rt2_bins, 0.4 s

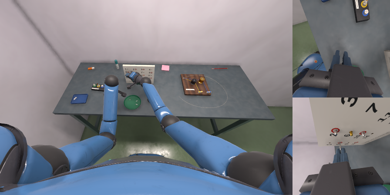R 724 170 137, 64 68 -36, 0 -47 -88, 4. L 538 276 100, 17 31 -93, 88 -47 0, 14. Camera 101 2 759, 55 2 -83, 3 -100 0

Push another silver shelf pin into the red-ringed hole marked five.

0 136 128 128 128 128 128 255 128 128 128 128 128 128 218
